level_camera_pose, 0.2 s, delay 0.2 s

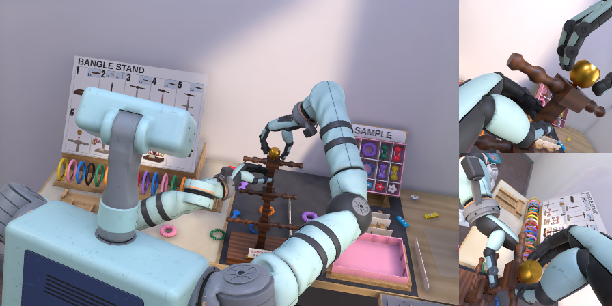R 178 737 1182, -1 100 0, -87 -1 49, 31, tips 12 18 105, 18 61 105, 3 61 105. L 173 811 1183, 99 11 3, 3 1 -100, 7, tips 13 -28 104, 18 -48 105, 7 -48 105. Base. Camera 1801, 5 53 84, 100 -9 0
R544684545499600500413499549031t500500500i500500500m500500500 L543703546599511503503501400007t500500500i500500500m500500500 B500500500

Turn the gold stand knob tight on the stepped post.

R544684545500600500412500547028t500503500i500498500m500498500 L543703546599511503503501400000t503463478i498526485m498513493
